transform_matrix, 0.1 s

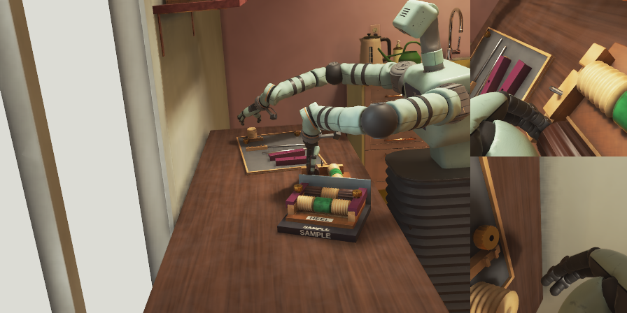R 690 -431 90, 2 -70 -71, 100 4 0, 55, tips 13 6 105, 20 73 106, 5 73 105. L 476 110 56, 11 16 -98, 1 99 16, 42, tips 13 -9 104, 18 -61 105, 4 -65 105. Base. Camera 598 1672 625, 8 -95 -31, -100 -5 -8
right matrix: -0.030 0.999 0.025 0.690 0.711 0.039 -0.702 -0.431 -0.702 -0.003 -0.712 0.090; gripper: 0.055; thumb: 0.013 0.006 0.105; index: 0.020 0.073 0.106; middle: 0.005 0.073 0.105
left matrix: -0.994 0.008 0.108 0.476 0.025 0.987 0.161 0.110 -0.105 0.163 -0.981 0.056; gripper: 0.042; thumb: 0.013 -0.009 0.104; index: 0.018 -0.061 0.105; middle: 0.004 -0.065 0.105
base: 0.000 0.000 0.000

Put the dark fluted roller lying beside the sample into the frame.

right matrix: -0.030 0.999 0.025 0.689 0.711 0.039 -0.702 -0.431 -0.703 -0.003 -0.711 0.090; thumb: 0.013 0.005 0.105
left matrix: -0.994 0.009 0.108 0.476 0.026 0.986 0.162 0.110 -0.105 0.164 -0.981 0.046; gripper: 0.027; thumb: 0.014 -0.023 0.103; index: 0.018 -0.054 0.103; middle: 0.004 -0.057 0.103
